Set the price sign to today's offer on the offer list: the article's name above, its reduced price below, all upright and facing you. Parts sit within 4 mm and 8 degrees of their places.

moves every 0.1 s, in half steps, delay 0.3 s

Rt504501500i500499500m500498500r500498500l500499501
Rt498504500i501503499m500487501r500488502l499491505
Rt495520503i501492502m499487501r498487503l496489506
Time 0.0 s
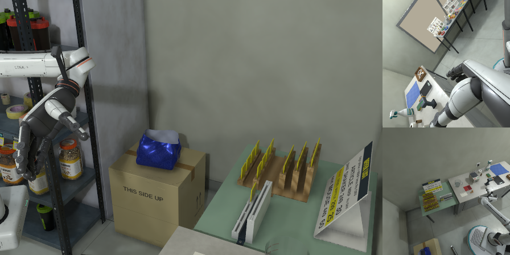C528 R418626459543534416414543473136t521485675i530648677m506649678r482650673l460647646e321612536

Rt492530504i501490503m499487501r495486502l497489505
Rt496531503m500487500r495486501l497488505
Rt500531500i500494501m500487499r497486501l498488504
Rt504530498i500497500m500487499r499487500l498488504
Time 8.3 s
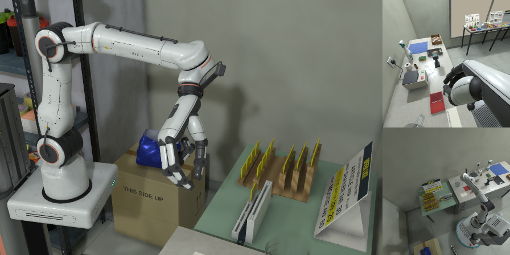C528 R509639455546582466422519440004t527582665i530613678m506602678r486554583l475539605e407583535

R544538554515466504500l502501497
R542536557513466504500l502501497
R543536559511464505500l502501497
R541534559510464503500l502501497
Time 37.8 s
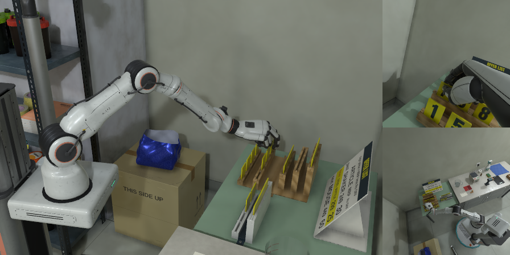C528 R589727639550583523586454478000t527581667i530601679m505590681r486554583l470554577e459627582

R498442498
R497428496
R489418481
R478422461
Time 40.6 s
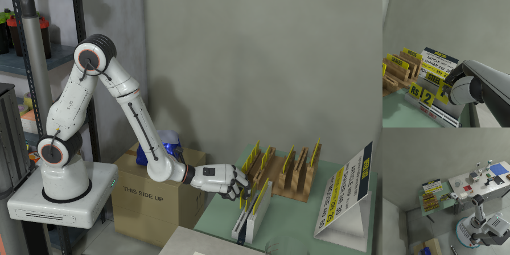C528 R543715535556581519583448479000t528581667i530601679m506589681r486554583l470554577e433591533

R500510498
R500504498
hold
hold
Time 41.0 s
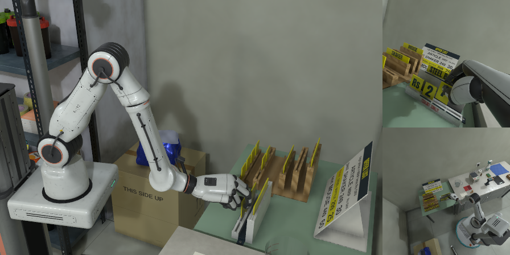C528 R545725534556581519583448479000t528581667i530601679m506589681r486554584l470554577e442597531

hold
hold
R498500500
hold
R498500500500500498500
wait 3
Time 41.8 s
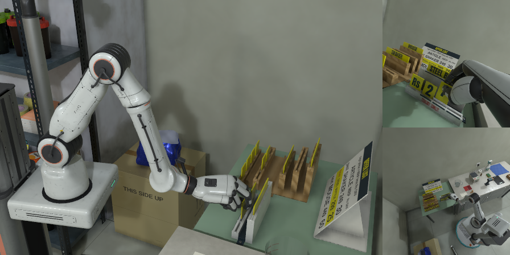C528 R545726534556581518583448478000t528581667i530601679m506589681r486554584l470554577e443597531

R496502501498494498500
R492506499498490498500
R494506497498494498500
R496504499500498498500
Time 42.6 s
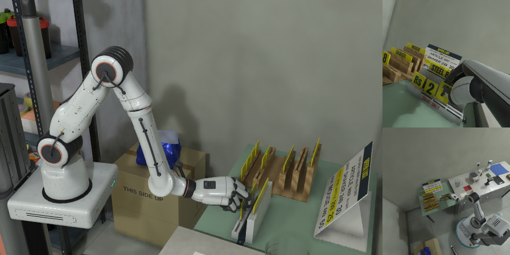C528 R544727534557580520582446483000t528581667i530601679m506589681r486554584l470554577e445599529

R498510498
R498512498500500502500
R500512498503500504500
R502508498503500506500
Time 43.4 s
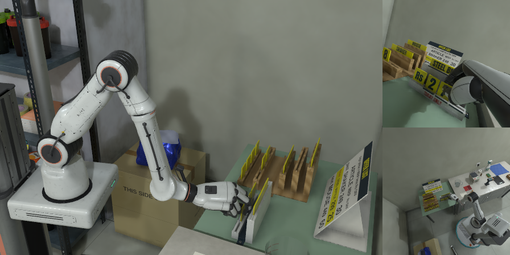C528 R545732534554581521584449483000t528581667i530601679m506589681r486554584l470554577e448602528

Rt499502497i500508500m500506500
Rt498501497m500505499
Rt497500497i499508500m501505499
Ri500508500m501506500
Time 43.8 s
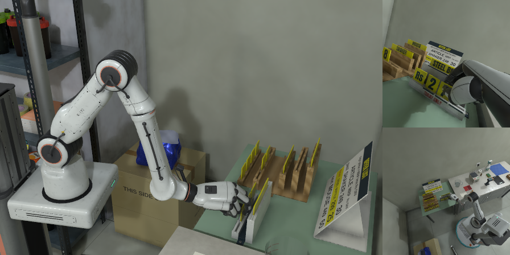C528 R545732534554581521584449483000t528581667i530601679m506589681r486554584l470554577e448602528

Rt500501500i500504500m500506501
Rt502501501m499504500
Ri500500499m499502498
Rm500503499
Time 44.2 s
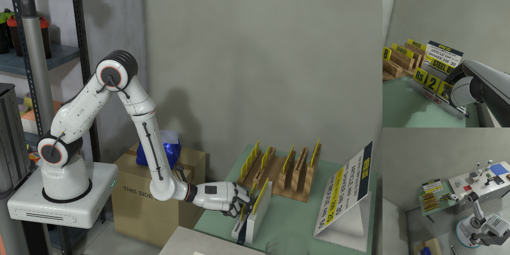C528 R544732534554582521584449483003t525582664i529613679m506598681r486554584l470554577e448602528

Rm500505498
hold
Rm500505499
Rm500505501
Rm500505502
Rm499503502
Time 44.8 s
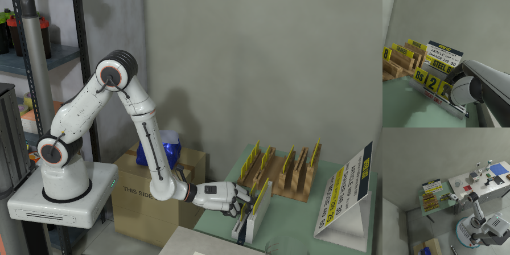C528 R544732534554582521584449483003t527583665i530613678m506601677r486554584l470554577e448602528

R496490501m499501502
R492480503
R492462503m500499501
R494446503m500499499
R497430505
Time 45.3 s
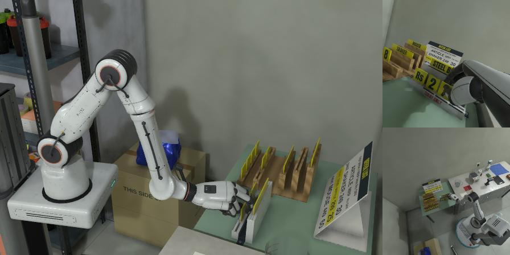C528 R544732534554581521584449482004t527583665i530613678m505603679r486554584l470554577e447601528

R498424514m501500499
R502438544
R507464576500500502500m500500499
R512486597503500504500
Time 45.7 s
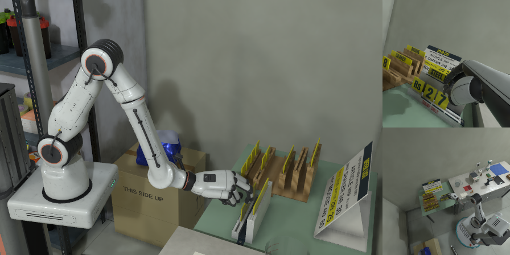C528 R543721535554581521584449482004t527583665i530613678m505602679r486554584l470554577e438594531

R514496603
R513500605502502502500
R510502604
R510500604500500502500
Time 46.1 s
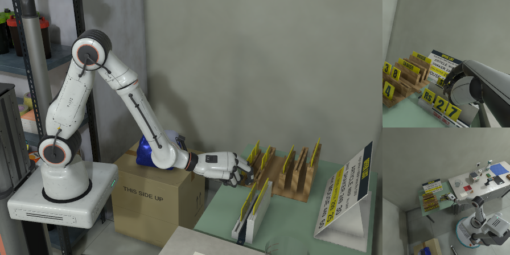C528 R545712549553582521585450482004t527583665i530613678m505602678r486554584l470554577e429590539

R510502604502500502500
R512500603502500502500
R512502599502500502500
R509518590502500502500
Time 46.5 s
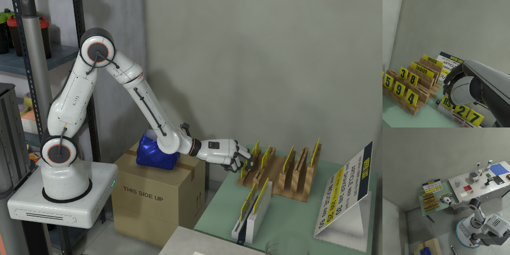C528 R548713575552583522585452480004t527583665i530613678m505602678r486554584l470554577e431591548

R506536574502500502500
R504550540
R500556512
R498550498
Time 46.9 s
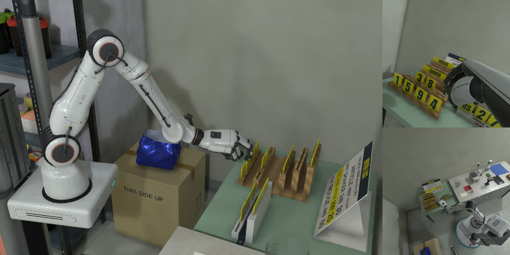C528 R550716597550584522586454478004t527583665i530613678m505602678r486554584l470554577e435594558

R497540496
R499534496
R501530496
R505518495
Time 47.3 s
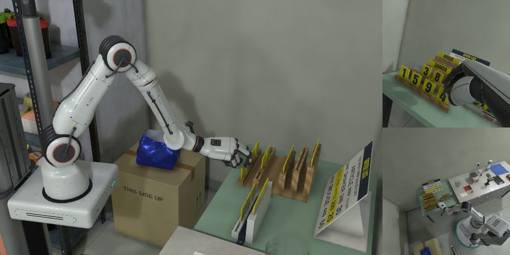C528 R551727600550584523586454478004t527583665i530613678m505602678r486554584l470554577e443601564

R505508495
hold
hold
hold
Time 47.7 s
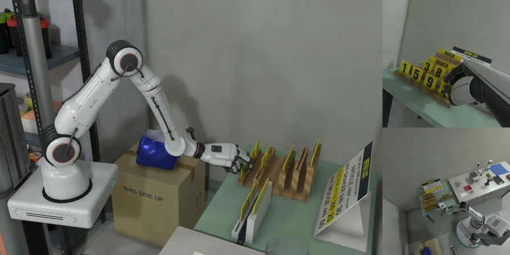C528 R552733600550584523586454478004t527583665i530613678m505602678r486554584l470554577e447605566

R498498498
Ri500491500m500494501
Ri501494501m500495501
Ri501494501m500495501
Ri501493500m500495501
Ri500492500m500495501
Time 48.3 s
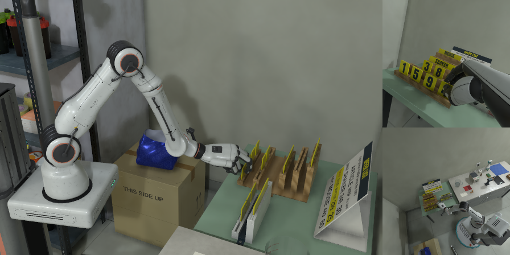C528 R552734599550584523586454478002t527583665i530611678m505601678r486554584l470554577e448606566

Ri500492499m500495501
Ri499491499m500495501
Rm499495501
Rt499502499m500493499
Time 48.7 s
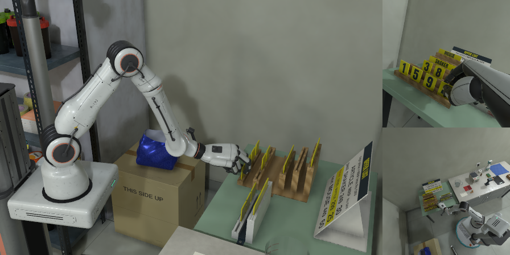C528 R552733599550583523586454478000t527582665i531603679m505594680r486554584l470554577e448606566

hold
Rt498503500
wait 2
R498490498
R498478498
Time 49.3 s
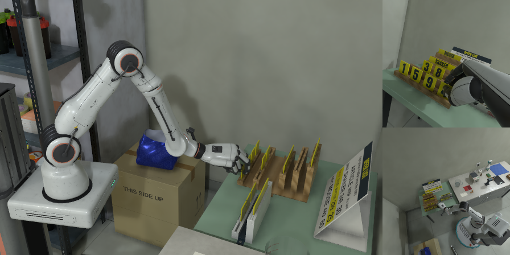C528 R552733599550583523586454478000t527581666i530600679m505590682r486554584l470554577e448606566

R498468498
R496462499
R498450498
R498436498t501502497
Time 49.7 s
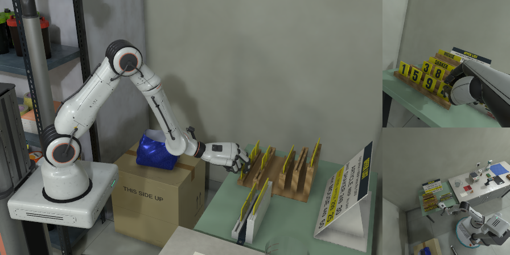C528 R552731599550583523586454478000t527581667i530600679m505590682r486554584l470554577e447604565

R497420492
R495416480t500502497
R487432449
R481456420498500498500t499505498
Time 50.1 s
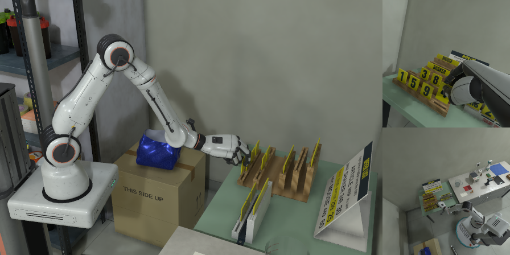C528 R552721599550583523586454478000t527581667i530600679m505590682r486554584l470554577e440598562

R476480404t499507498
R476494400499502496500
R474500399
R474498399500502498500t500503498
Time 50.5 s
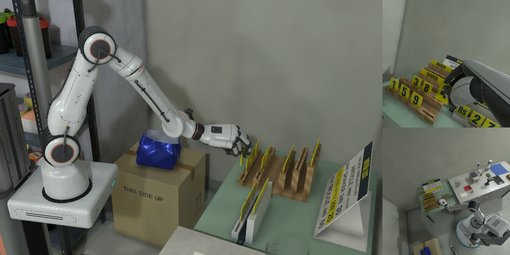C528 R550707589551583522586454479000t527579666i530599679m505589681r486554584l470554577e428590553

R475498396498502498500
R475498396497500496500
R476500398t499504498
R476500398498502498500
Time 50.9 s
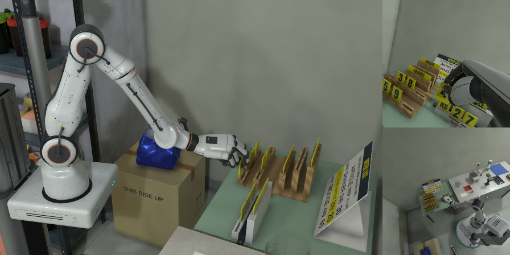C528 R545706568553582521585452478000t527580666i530600679m505590682r486554584l470554577e423587545

R476498398t499505498
R476502398498502498500
R481514406497502496500
R487534423
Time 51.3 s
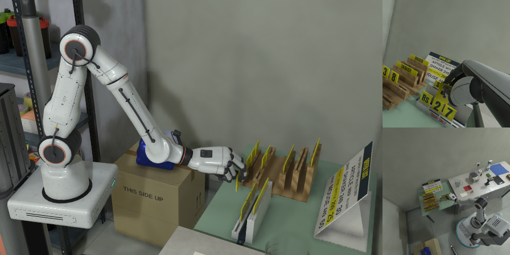C528 R540706545554581520584449479000t527580666i530599679m505590682r486554584l470554577e421586538

R497554450
R507564477500502500500
R509560491
R505548495
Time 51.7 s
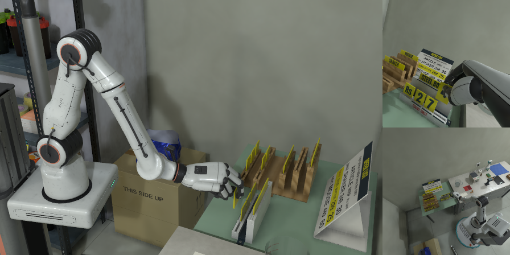C528 R536708527556581519583448479000t527580666i530600679m505590682r486554584l470554577e423588531

R502530498
R500518500
R500508500
R500504500
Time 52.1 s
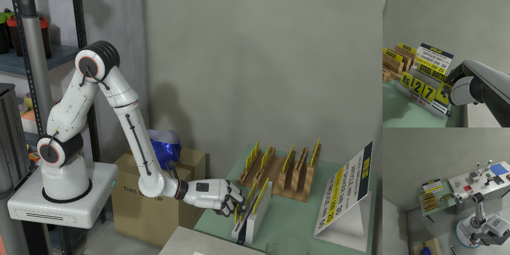C528 R538722522556581519583448479000t527580666i530600679m505590682r486554584l470554577e436595525

hold
R498498500
hold
hold
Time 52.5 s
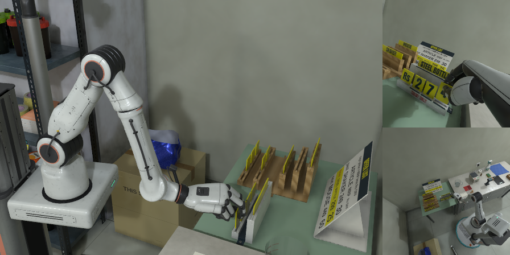C528 R538725522556581518583448479000t527580666i530600679m505590682r486554584l470554577e439597524

R500504500500502498500
R500508498499506496500
R500508498
R498508500
R498508500
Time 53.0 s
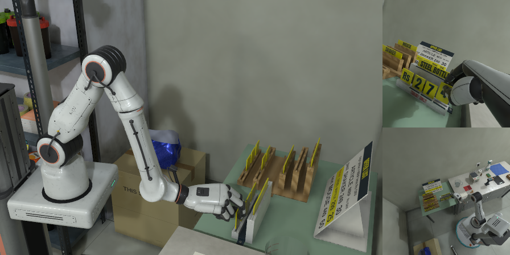C528 R538726522556581518582447478000t527580666i530600679m505590682r486554584l470554577e440597524

R498508500
R500508498
R498510498
R498510500502500500500
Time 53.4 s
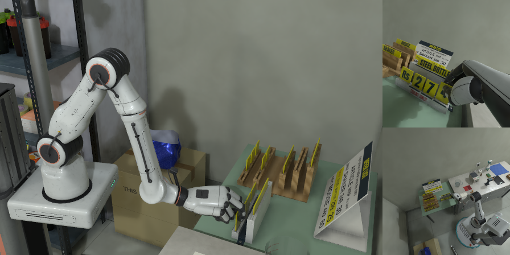C528 R539728521558580517581446477000t527580666i530600679m505590682r486554584l470554577e442599524

R498510500502500502500
R500510498503500504500
R500510498503500504500
hold
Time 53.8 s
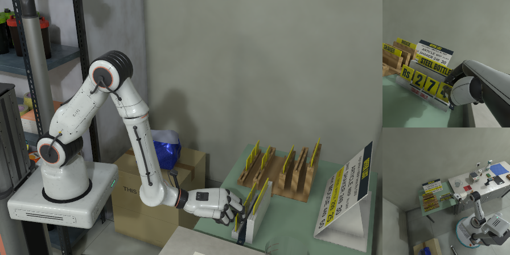C528 R539730521558580517581447476000t527580666i530600679m505590682r486554584l470554577e445600523

hold
Rt500502498i500508500m500507500
Rm500506499
Ri499508500m500505499
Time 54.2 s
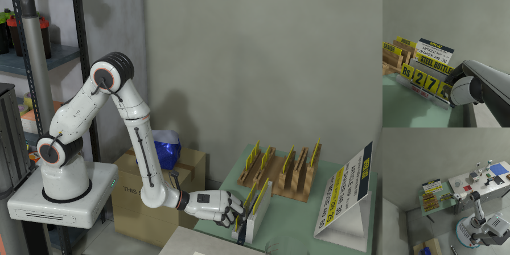C528 R539732521556581518582449476000t527581666i530600679m505590682r486554584l470554577e445601522

Rt499500500i500509500m500505500
Ri500505499m500504499
Rt500500501m501504499
Rm501503498
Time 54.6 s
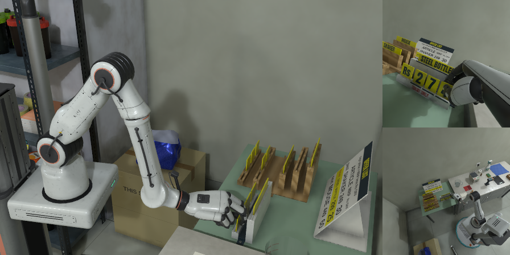C528 R539733521556581518582449476000t527583664i530608679m505596681r486554584l470554577e446601522

Rm501505499
Rm500505499
Rm500506499
Rm499506500
hold
Rm498504502
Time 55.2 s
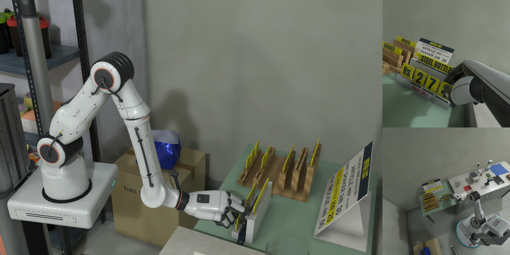C528 R539732521556581518582449476003t527583665i530613678m506601678r486554584l470554577e446601522

R496492501m498502502
R492482501m499500502
R492466501m500499502
R494452501m501498500
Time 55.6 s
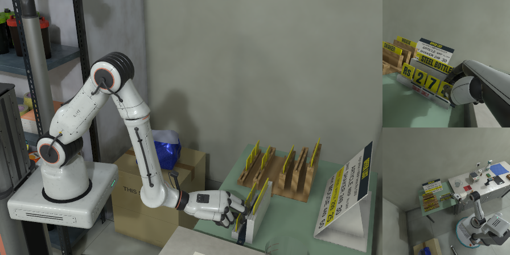C528 R539733522556581518582449476004t527583665i530613678m505602678r486554584l470554577e446601522

R494434503m501500499
R492422503
R489410506m501501499
R485406506
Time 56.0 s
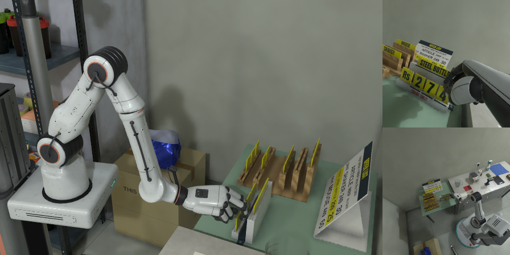C528 R538727522556581518582448475004t527583665i530613678m504602680r486554584l470554577e440597524

R479404509
R479406509
R481414509
R485422506
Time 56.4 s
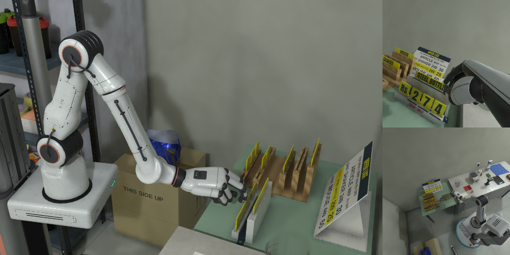C528 R536710523556581518582449475004t527583665i530613678m506602678r486554584l470554577e421587531

R486438504
R490452503
R494468503
R496480503
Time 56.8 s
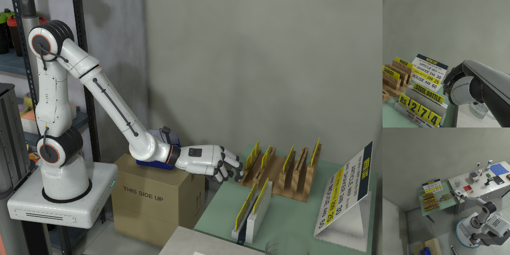C528 R532691525556581518582448475004t527583665i530613678m506602678r486554584l470554577e399582538

R498490500
hold
hold
hold
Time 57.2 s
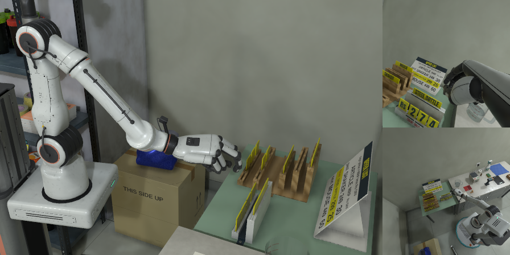C528 R530682525556581518582449476004t527583665i530613678m506602678r486554584l470554577e391582541

hold
hold
hold
hold
